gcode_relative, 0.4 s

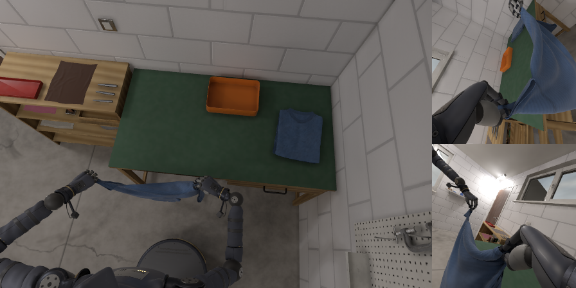R 511 -187 1041, 15 69 -71, 46 59 67, 0, tips 10 46 122, 21 46 124, 3 52 128, -13 47 122, -27 49 110. L 509 320 1078, 50 12 -86, -54 82 -20, 0, tips 16 -43 123, 22 -54 127, 4 -47 125, -13 -47 121, -27 -49 110. Base. Camera 237 -303 2361, 36 2 -93, 7 -100 0

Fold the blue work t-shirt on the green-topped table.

T1 G91 G1 X2.1 Y0.6 Z-24.2 A-1.7 B-2.2 C1.2 S0.3
T2 G91 G1 X2.1 Y-0.3 Z-23.8 A-0.9 B0.6 C1.6 S0.0
